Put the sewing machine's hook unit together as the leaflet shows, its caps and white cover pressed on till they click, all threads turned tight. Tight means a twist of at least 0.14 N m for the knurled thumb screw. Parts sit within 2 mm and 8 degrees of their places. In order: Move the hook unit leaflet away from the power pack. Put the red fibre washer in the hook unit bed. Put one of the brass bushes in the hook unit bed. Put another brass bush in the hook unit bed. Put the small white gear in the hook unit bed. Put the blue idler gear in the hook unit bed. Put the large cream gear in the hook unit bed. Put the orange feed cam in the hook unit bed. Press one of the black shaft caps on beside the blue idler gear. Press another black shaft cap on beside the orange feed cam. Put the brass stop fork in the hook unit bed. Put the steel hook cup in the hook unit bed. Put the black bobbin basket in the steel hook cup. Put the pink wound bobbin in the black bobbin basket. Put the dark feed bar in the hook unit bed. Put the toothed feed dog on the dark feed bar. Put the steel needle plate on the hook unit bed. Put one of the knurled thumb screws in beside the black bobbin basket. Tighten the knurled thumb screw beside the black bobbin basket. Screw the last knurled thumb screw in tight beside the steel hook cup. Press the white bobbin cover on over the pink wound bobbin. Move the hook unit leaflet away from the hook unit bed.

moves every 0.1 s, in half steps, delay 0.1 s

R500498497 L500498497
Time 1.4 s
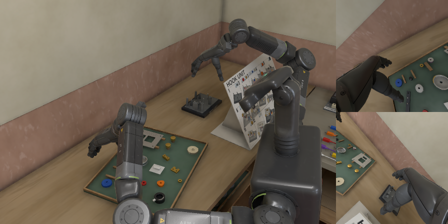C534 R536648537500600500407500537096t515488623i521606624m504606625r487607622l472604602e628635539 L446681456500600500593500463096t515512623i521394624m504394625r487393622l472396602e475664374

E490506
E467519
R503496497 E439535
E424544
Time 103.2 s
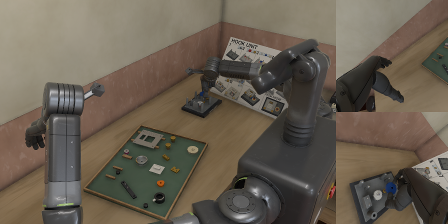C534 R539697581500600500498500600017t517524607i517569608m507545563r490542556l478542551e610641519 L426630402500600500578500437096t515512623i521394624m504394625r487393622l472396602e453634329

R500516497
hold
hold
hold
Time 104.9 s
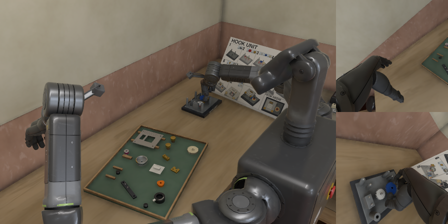C534 R539700581497600499498501600017t517524607i517569608m507545563r490542556l478542551e611643519 L426630402500600500578500437096t515512623i521394624m504394625r487393622l472396602e453634329

R501510498
R501508498
R501508498
R501508498
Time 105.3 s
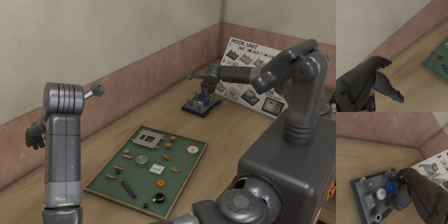C534 R539702581497600499498501600017t517524607i517569608m507545563r490542556l478542551e611643519 L426630402500600500578500437096t515512623i521394624m504394625r487393622l472396602e453634329

R501508498
hold
Rt499503499i500496498r500501500
Rt500501500i500498500
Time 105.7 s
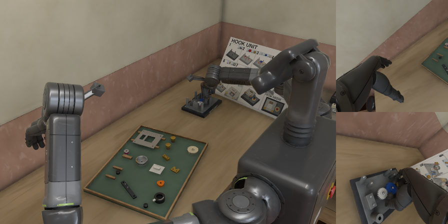C534 R539704581497600499498501600017t517524607i517569608m507545563r490542556l478542551e611644519 L426630402500600500578500437096t515512623i521394624m504394625r487393622l472396602e453634329

Rt500499500i500501500r500499500
Rt500498500i500502500r500499500
R501498498t500497500i500503500
Rt500499500m500499503r500499502l500499501
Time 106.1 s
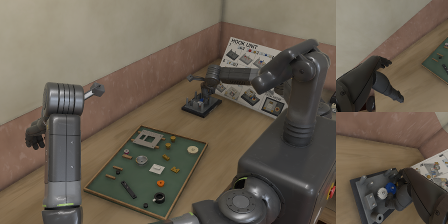C534 R539704581497600499498501600019t517523607i517570608m507545563r490542556l478541551e611644519 L426630402500600500578500437096t515512623i521394624m504394625r487393622l472396602e453634329

Rm500499506r500499506l501497503
Rl501498505
Rl500499503
Rm500500503r500500503l500500502
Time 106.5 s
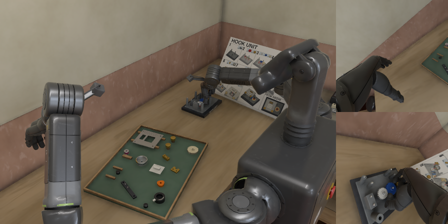C534 R539704581497600499498501600020t517522607i517571608m507544568r490541561l479539555e611644519 L426630401500600500578500437096t515512623i521394624m504394625r487393622l472396602e453634329

Rm500500504r500500503l500500502
Rm500500504r500500504
R501488498m499500505
R503468497r500499503l501500501
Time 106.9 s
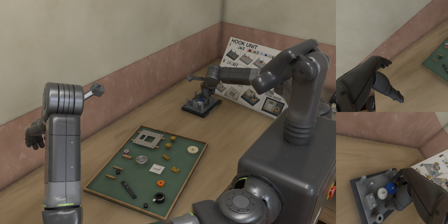C534 R539704581497600499498501600020t517522607i517571608m506544572r490541565l478539557e611644519 L426630402500600500578500437096t515512623i521394624m504394625r487393622l472396602e453634329

R501442493r500499501
R499420486m500500499l500500501e513468500
R493426461t499495500i499505499r500500499l500500501
R485452426500498500500t499493500i499507499l500500501
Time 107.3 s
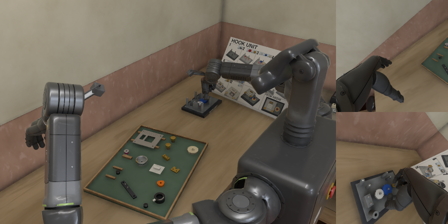C534 R539693579496600499498501600020t517522607i517572608m506544574r490540566l479539558e613639519 L426630402500600500578500437096t515512623i521394624m504394625r487393622l472396602e453634329

R480484398501496498500
R477500386
R475506382500496497500
R474508380m500500501e489502501
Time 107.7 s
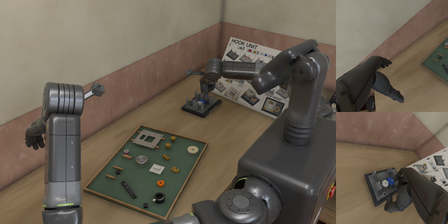C534 R535689560497600500496500600030t516516607i516578607m506544574r490540566l479539559e615639519 L426630402500600500578500437096t515512623i521394624m504394625r487393622l472396602e453634329

R475510382498496499500e480502502
R474510380498496499500e476502504
R476510380
R476508380500496497500
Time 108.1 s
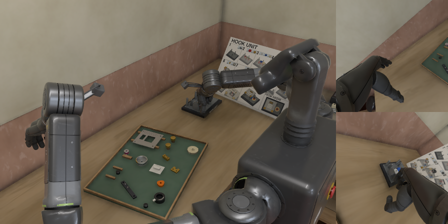C534 R530691537498600500494500600030t516516607i516578607m506544575r490540566l479539559e611640519 L426630401500600500578500437096t515512623i521394624m504394625r487393622l472396602e453634329

R475508382
R474510380498496499500
R475510382498498499500e423512496
R475508382500496497500e417508494
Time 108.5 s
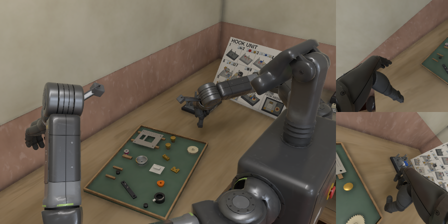C534 R525693515499600500492500600030t516516607i516578607m506544575r490540566l479539559e599643519 L426630401500600500578500437096t515512623i521394624m504394625r487393622l472396602e453634329

R478514394e418496493
R484524415e429488492
R490534443e447486493
R497540469e471502494
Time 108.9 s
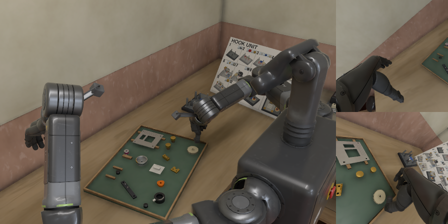C534 R521697496500600501490499600030t516516607i516578607m506544575r490540566l479539559e585642518 L426630401500600500578500437096t515512623i521394624m504394625r487393622l472396602e453634329

R500532490e490510497
R503518497
hold
R503498500500498500500
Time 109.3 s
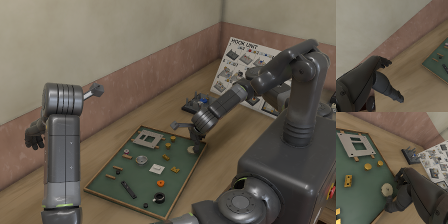C534 R520703493500600500490500600030t516516607i516578607m506544575r490540566l479539559e583643517 L426630401500600500578500437096t515512623i521394624m504394625r487393622l472396602e453634329

hold
hold
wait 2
R503498503
hold
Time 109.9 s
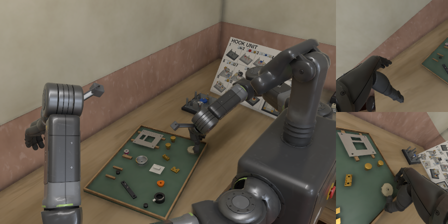C534 R520703493500600500489500599030t516516607i516578607m506544575r490540566l479539559e583643517 L426630401500600500578500437096t515512623i521394624m504394625r487393622l472396602e453634329

hold
hold
R503510500
R503520500
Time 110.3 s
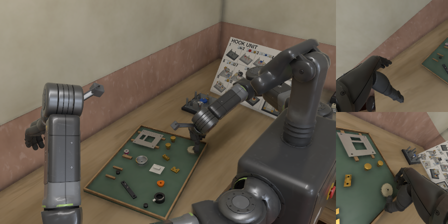C534 R520703493500600500489500599030t516516607i516578607m506544575r490540566l479539559e584643517 L426630401500600500578500437096t515512623i521394624m504394625r487393622l472396602e453634329

R503526500
R503524500
R501520498
R501516498
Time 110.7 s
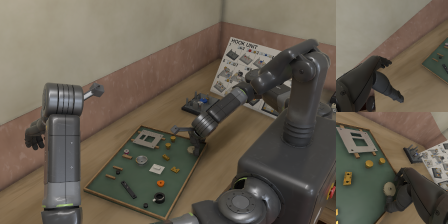C534 R520708493500600500489500599030t516516607i516578607m506544575r490540566l479539559e583645517 L426630401500600500578500437096t515512623i521394624m504394625r487393622l472396602e453634329

R503510500
hold
hold
hold
Rt500505499i500495500
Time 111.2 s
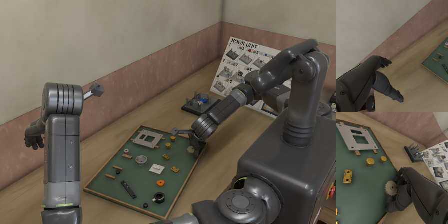C534 R521710493500600500489500599030t516516607i516578607m506544575r490540566l479539559e583647517 L426630401500600500578500437096t515512623i521394624m504394625r487393622l472396602e453634329

hold
Ri501495500
Rt501503500i501495500
Rt500499500i500499500
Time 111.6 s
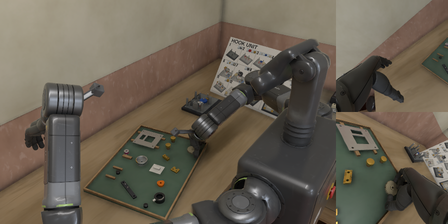C534 R521710493500600500489500599023t516520606i517573608m506544575r490540566l479539559e583647517 L426630401500600500578500437096t515512623i521394624m504394625r487393622l472396602e453634329

Rt500502500i500498499m501500498r500501498l500500499
Rt500504499i500497498m501500497r500500497l501500497
Rm500500497r500500497
Rt501504499i501496499m500500497r500500497l501501497
Rt501505499i501495500m500500497r500500497
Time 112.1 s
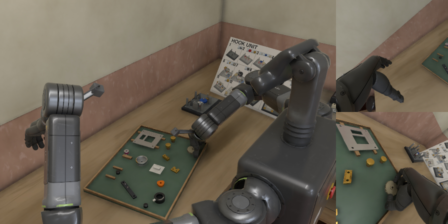C534 R521710493500600500489500599022t516520606i517573607m506544571r490540562l479539556e583647517 L426630401500600500578500437096t515512623i521394624m504394625r487393622l472396602e453634329

Rm500500497r500500497l500501498
Rm500500497r500500497l500500498
hold
R501496498i500495499m500500497r500501498l500501498
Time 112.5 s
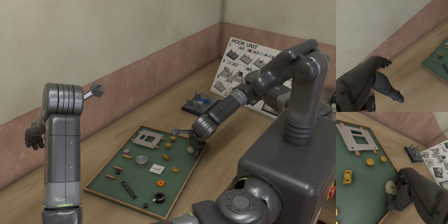C534 R521710493500600500489500599022t517521606i517572607m506544568r491540559l479540553e583647517 L426630401500600500578500437096t515512623i521394624m504394625r487393622l472396602e453634329

R503478500
R502456501m500500497r499501498
R506432512e512460507
R509420523m500501498r499501499l500501499e524438512
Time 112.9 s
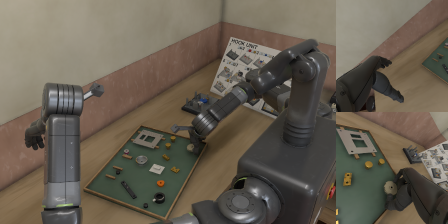C534 R521703494500600500489500599022t517521606i517572608m506544564r490541557l479541552e584643517 L426630401500600500578500437096t515512623i521394624m504394625r487393622l472396602e453634329

R517436552500490500500e557434516
R522462577500480500500e588454515
R529482601500472500500r500502499
R531488611500472500500
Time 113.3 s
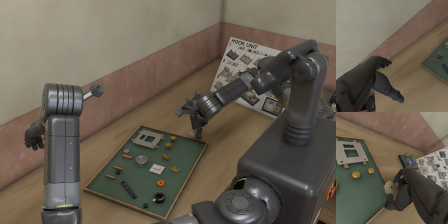C534 R524694507500600500478500598022t517521606i517572608m506545563r490542556l478542551e599634520 L426630401500600500578500437096t515512623i521394624m504394625r487393622l472396602e453634329

R533490617500472500500
R532490619499472502500
R530488618500472503500
R532488619502472501500
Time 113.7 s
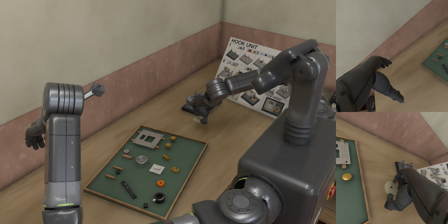C534 R530692530500600499460501592022t517521606i517572608m506545563r490543556l478542551e618634518 L426630402500600500578500437096t515512623i521394624m504394625r487393622l472396602e453634329

R532490616502472501500
R533490617502472501500
R532490616502474501500
R532490616502474501500
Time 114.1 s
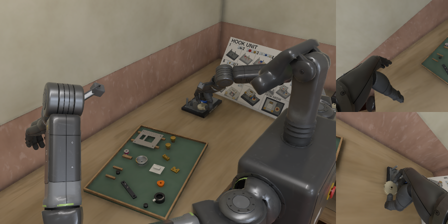C534 R536690553500600500444500583022t517521606i517572608m506545563r490543556l478542551e627634516 L426630402500600500578500437096t515512623i521394624m504394625r487393622l472396602e453634329

R530490615500472500500
R530490615502472501500e486496504
R529490614502472501500e474496507
R526494604502472501500t499504499i501495498
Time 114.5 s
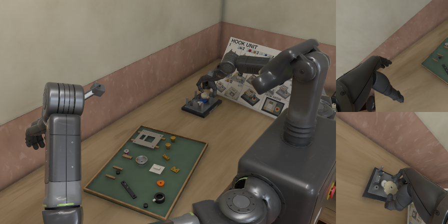C534 R542689576500600499430500571022t517521606i517572608m506545563r490543556l478542551e625634517 L426630402500600500578500437096t515512623i521394624m504394625r487393622l472396602e453634329

R521508582503478500500
R517524558503486500500
R510536532
R506538512
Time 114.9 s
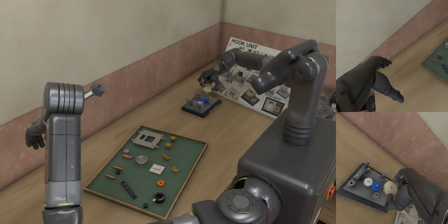C534 R545693589500600500423500563022t516521607i517572608m506545563r490543556l478542551e617637519 L426630402500600500578500437096t515512623i521394624m504394625r487393622l472396602e453634329

R502524501
hold
R500498497
hold
hold
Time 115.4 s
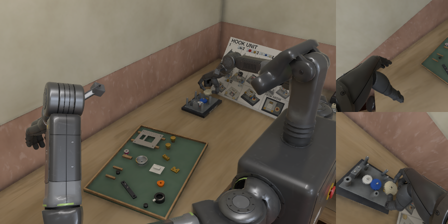C534 R545697590500600500423500563022t516521607i517572608m506545563r490543556l478542551e617638519 L426630402500600500578500437096t515512623i521394624m504394625r487393622l472396602e453634329

hold
hold
R499496494
hold
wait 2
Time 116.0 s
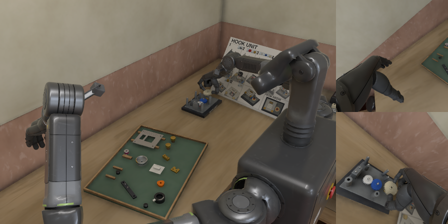C534 R545697589500600500423500563022t516521607i517572608m506545563r490543556l478542551e617638519 L426630402500600500578500437096t515512623i521394624m504394625r487393622l472396602e453634329

R503498500496500507500
R503498500491500514500
R504498501489500517500
R502498501490500518500
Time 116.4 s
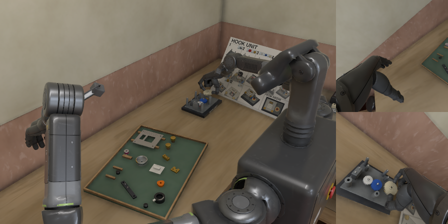C534 R545697589493600496423498563022t516521607i517572608m506545563r490543556l478542551e617639518 L426630402500600500578500437096t515512623i521394624m504394625r487393622l472396602e453634329

hold
R501498498
hold
R501496496500500500500
hold
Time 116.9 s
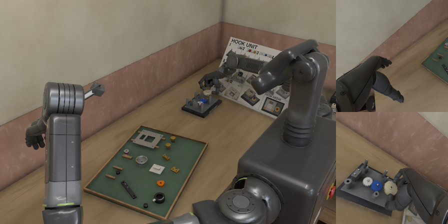C534 R545697589488599493423495563022t516521607i517572608m506545563r490543556l478542551e618640518 L426630402500600500578500437096t515512623i521394624m504394625r487393622l472396602e453634329

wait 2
R501500498
R501506498
R500510497
R500510497
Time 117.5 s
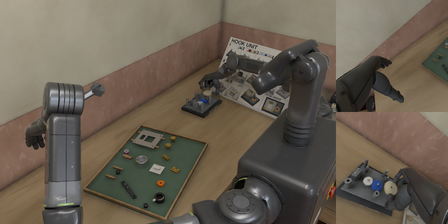C534 R545699589488599493423495563022t516521607i517572608m506545563r490543556l478542551e617641518 L426630402500600500578500437096t515512623i521394624m504394625r487393622l472396602e453634329

R500508497
R501508498
R501508498
R501510498
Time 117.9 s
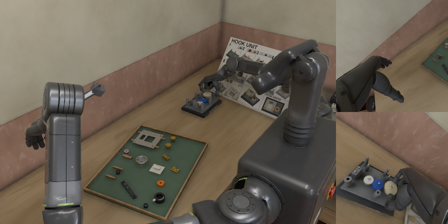C534 R545701589488599493423495563022t516521607i517572608m506545563r490543556l478542551e617642518 L426630402500600500578500437096t515512623i521394624m504394625r487393622l472396602e453634329

R500510497
R500510497
R500508497
R501508498
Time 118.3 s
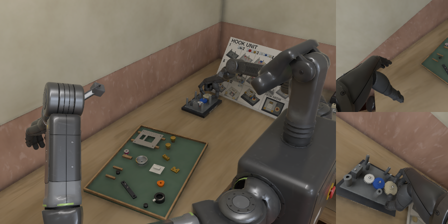C534 R545703589488599493423495563022t516521607i517572608m506545563r490543556l478542551e617643518 L426630402500600500578500437096t515512623i521394624m504394625r487393622l472396602e453634329

hold
Rt500503499i501496498
Rt500501500i500499500
Rt500499500i500501500
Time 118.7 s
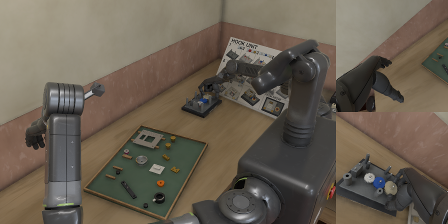C534 R545704589488599493423495563023t516521607i517572608m506545563r490543556l478542551e616643518 L426630402500600500578500437096t515512623i521394624m504394625r487393622l472396602e453634329

Rt500498500i500502500
Rt500497500i500503500
Rm500500501r500499501l500500501
Rt500499500m500499505r500498504l501498503
Rm500498507r500499503l501497504
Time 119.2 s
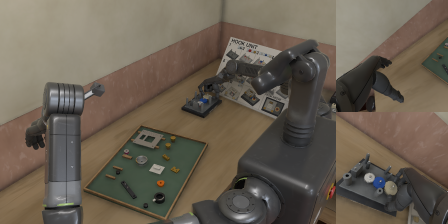C534 R545704589488599493423495563027t516518607i517575608m506545564r490543556l478542551e616643518 L426630402500600500578500437096t515512623i521394624m504394625r487393622l472396602e453634329

Ri499500500m500499507r500498506l500499504
Rm500500506r500500504l500499503
Rr500500504
Rr500500502l501500502
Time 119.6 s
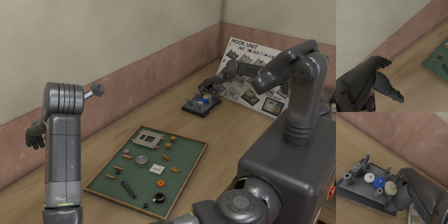C534 R545704589488599493423495563026t516518607i516575608m506543573r490541563l478539556e616643518 L426630402500600500578500437096t515512623i521394624m504394625r487393622l472396602e453634329

R500486497m500500501r500500502
R501466498r500500502l500500502
R501440493e513470500
R497418485r500499501
